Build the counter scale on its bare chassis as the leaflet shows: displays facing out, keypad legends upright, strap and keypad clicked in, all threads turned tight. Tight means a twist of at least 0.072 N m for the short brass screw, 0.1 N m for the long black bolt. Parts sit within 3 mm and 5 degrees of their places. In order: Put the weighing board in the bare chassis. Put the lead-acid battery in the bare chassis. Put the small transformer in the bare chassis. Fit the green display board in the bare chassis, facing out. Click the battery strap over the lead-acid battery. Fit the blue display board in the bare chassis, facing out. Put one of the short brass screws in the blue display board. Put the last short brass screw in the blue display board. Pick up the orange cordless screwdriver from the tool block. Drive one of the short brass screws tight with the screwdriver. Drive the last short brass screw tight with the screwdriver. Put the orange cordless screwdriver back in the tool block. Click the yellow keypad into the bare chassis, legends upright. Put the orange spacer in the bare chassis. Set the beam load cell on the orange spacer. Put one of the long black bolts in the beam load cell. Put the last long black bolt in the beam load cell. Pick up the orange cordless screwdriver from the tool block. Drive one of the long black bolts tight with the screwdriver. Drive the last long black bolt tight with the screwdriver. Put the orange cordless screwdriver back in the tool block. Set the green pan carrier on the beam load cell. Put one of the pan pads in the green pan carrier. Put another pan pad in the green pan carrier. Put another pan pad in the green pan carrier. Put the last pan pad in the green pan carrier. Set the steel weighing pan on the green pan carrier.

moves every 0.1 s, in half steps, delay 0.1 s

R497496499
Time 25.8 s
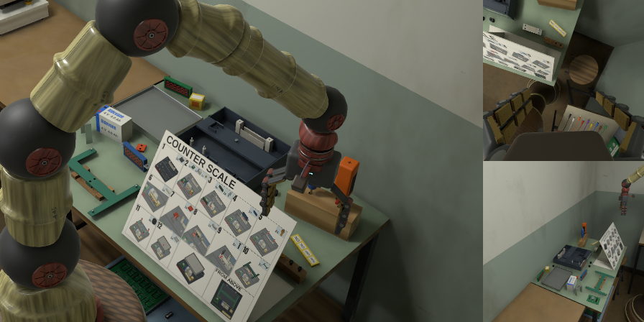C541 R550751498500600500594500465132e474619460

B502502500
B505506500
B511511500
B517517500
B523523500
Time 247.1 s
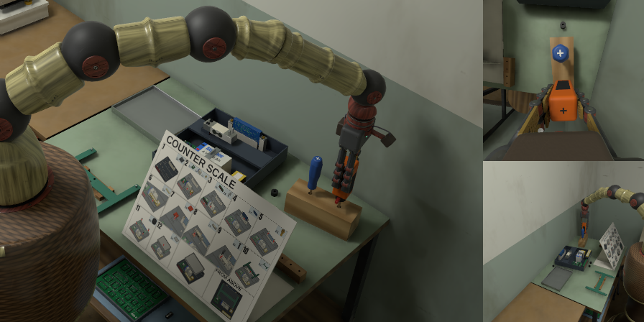C541 R588796582500600500552500586041e495681555

hold
hold
hold
hold
R495494499
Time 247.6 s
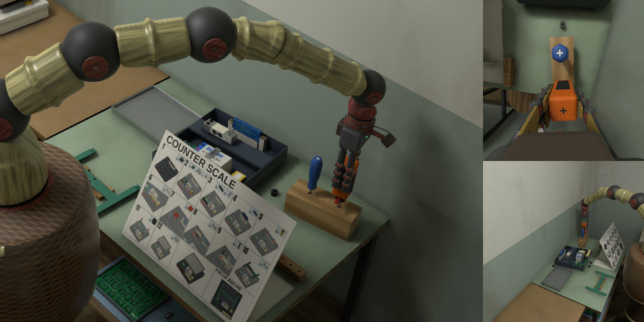C541 R588796582499600500552500586041e495682555

hold
hold
R495496499500500500515
hold
hold
R496496498
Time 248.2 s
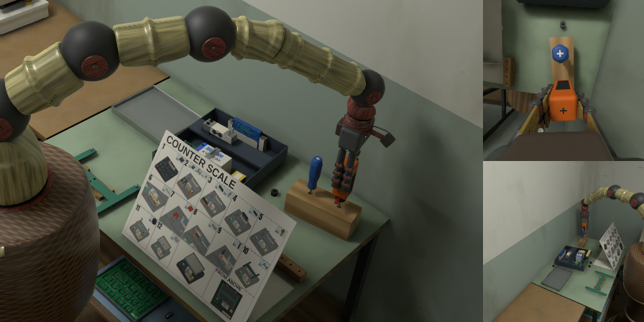C541 R588796582500600500552500586041e495682555

hold
hold
R496496498
hold
R496490498
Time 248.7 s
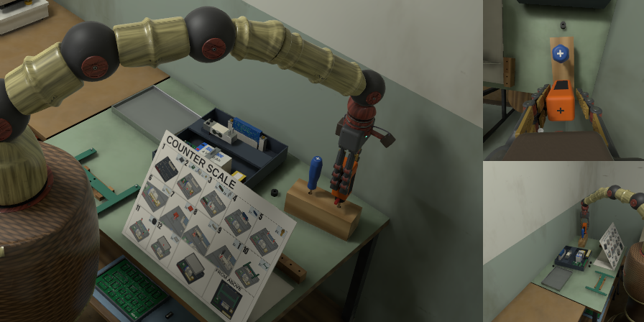C541 R588796582500600500552500586056e495682555

R496480498
R497462499
R496440500
R493422500
R489414497
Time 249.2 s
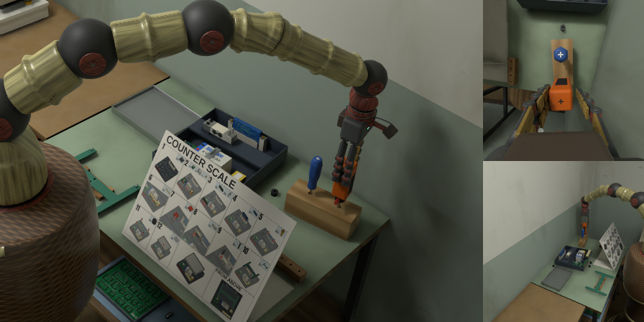C541 R588787582500600500552500585056e494678555

R477412500500500500484
R455416504
R431420509500502500500
R407426512500504500500
R394428515498504501500
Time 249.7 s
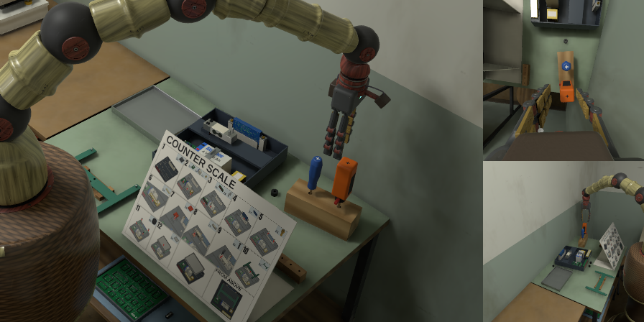C541 R580769583501600500552499585056e484659554

R389430514499504503500
R389438514499504503500
R387446515499504503500
R386464516499504503500
R381484516499506503500
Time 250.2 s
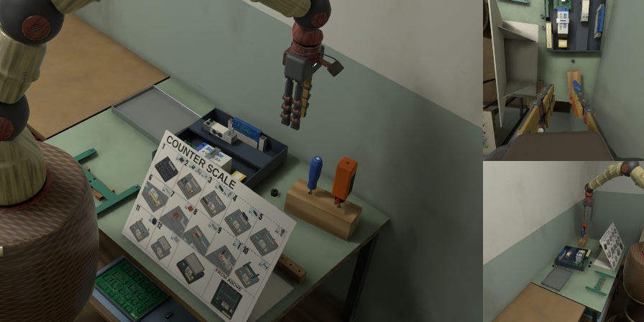C541 R549751587501600500556499583040e462636553

R378506516
R377518517501504502500
R375526518501504502500
R375526518499506503500
R375526518499506503500
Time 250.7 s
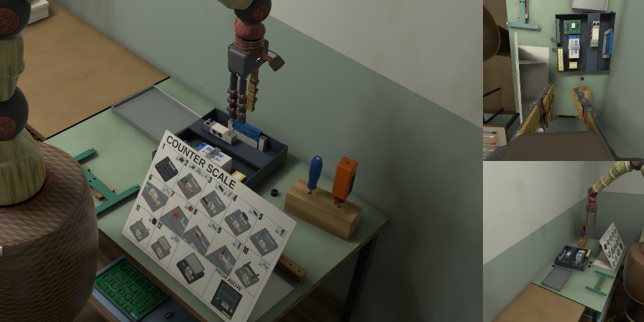C541 R517755592501600500559499580040e442625551

R377526517501504502500
R376528515501504502500
R376528515501504502500
R377528517501506502500
R378528518
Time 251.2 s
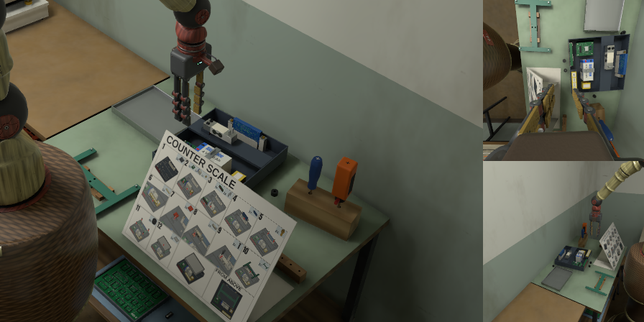C541 R485763596501600500563499578040e426620550

R381536516501504502500
R390550515501504502500
R398566513500504504500
R408578514502504503500
R412588514501504502500
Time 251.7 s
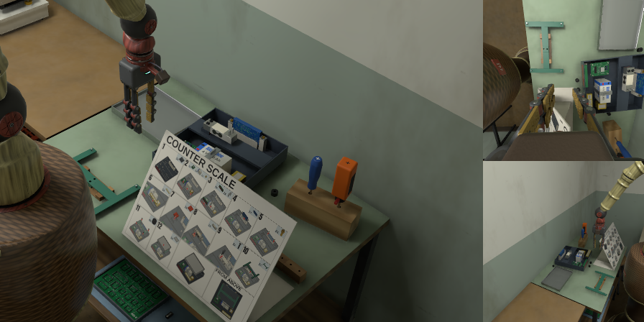C541 R456776601501600499566500575040e417621553

R414590513
R413592511501502502500
R413592511501504502500
R417592510
R426590510504502502500
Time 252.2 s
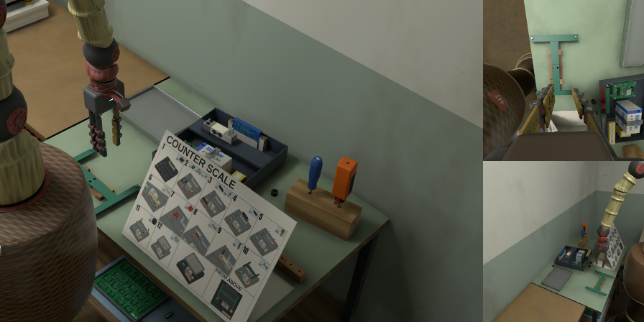C541 R434800604501600499569500573040e417631570

R441586508504502502500
R463578504
R480562503
R493542500
R499522498
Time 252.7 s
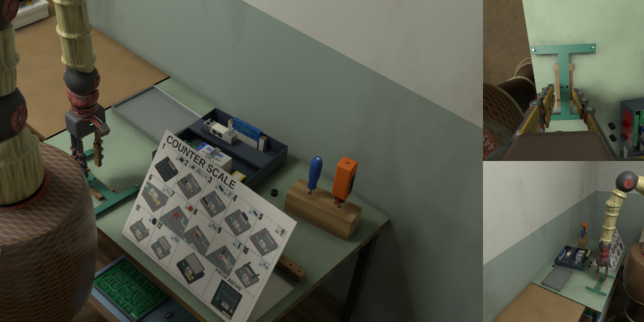C541 R422820606500600499569500572040e416647587

hold
R501500497
hold
hold
hold
hold
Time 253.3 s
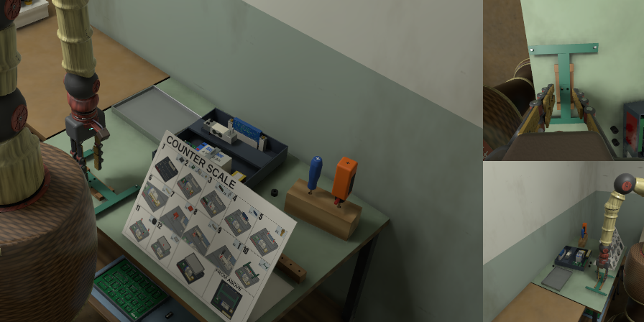C541 R422823606500600500569500572040e416650589

R505498497
R508498498
hold
hold
hold
R501504497
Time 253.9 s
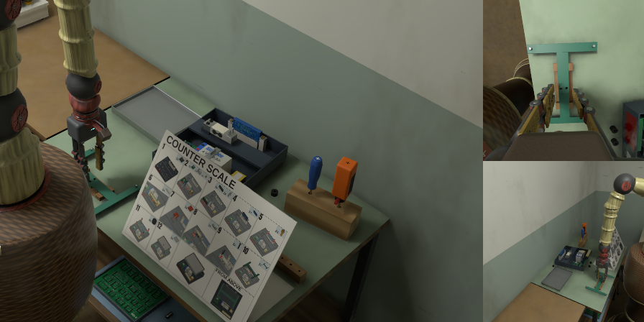C541 R423823606500600500569500572040e417650589

R501512497
R501522497500502500500
R502528499
R501530497
R502526499
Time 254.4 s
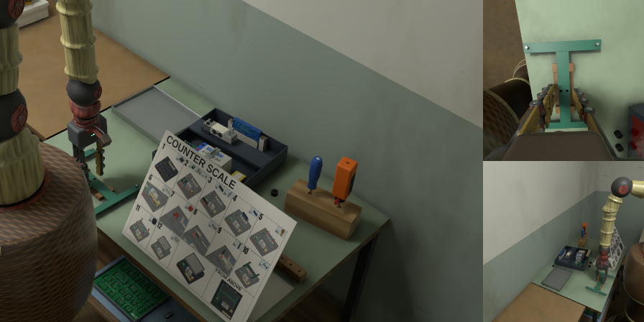C541 R423828606500600500570500572040e418655592

R500518496
R501510497
R502502499
hold
hold
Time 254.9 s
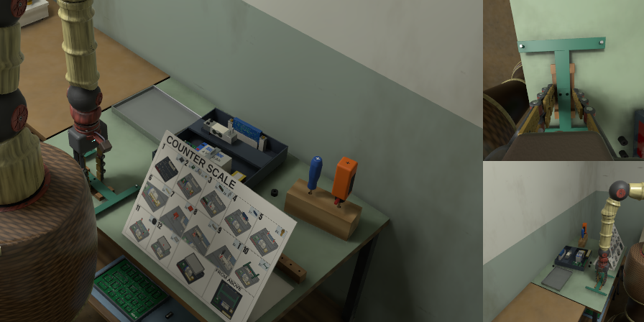C541 R423832606500600500570500572040e419659594

R501498497500500500479
hold
hold
hold
hold
hold
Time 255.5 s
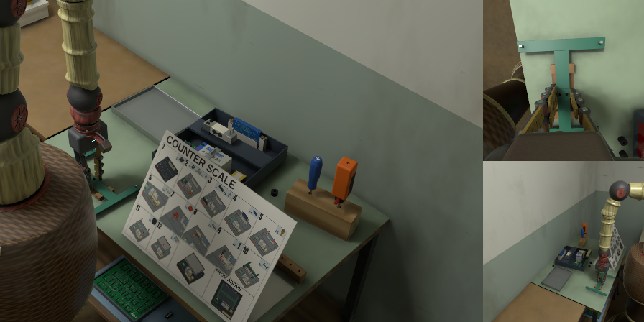C541 R423832606500600500570500572028e419659594

hold
hold
hold
hold
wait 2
R503488498
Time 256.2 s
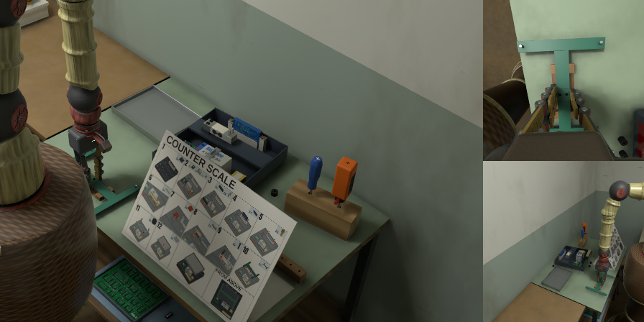C541 R423832606500600500570500572027e419659594

R506476499e498482485
R520458506e505470474
R538444512500498500500
R566436523
R584438531500496500500
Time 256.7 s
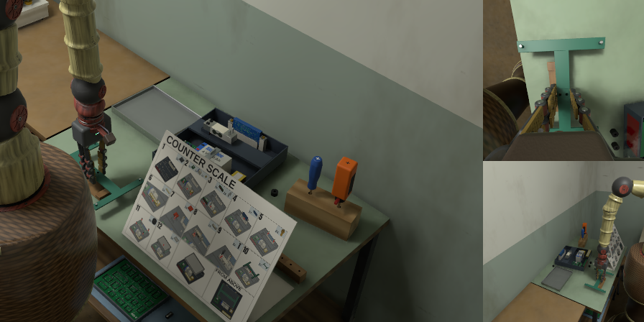C541 R427825608500600500569500572027e420653589

R600442537500496500500
R607448540499496498500
R609454541499496498500
R610458543
R613460544501496497500
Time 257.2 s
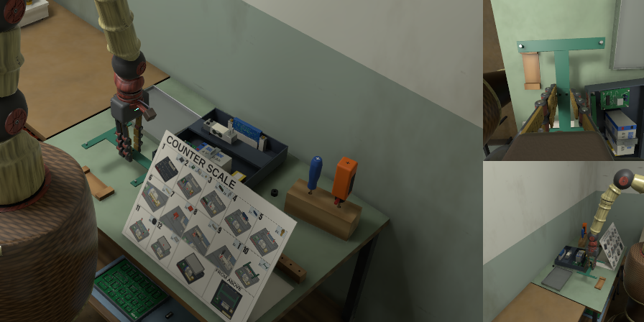C541 R452812617499600499567501574027e430646582

R612464542501496497500
R612464542502496499500
R612466542502496499500
R612468542501496497500
R612474542501496497500
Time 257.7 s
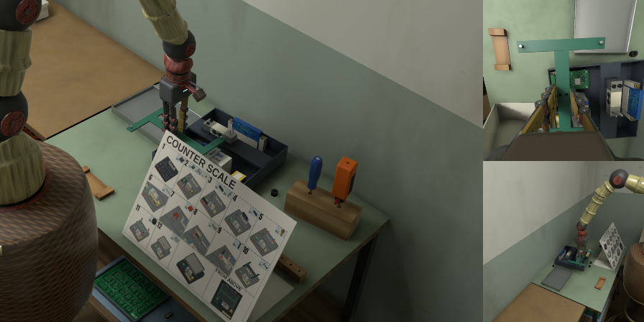C541 R481804629499600500564501577027e442648582

R611482545501496497500
R606490543501496497500
R589500535501496497500
R570506527
R542508514502498499500
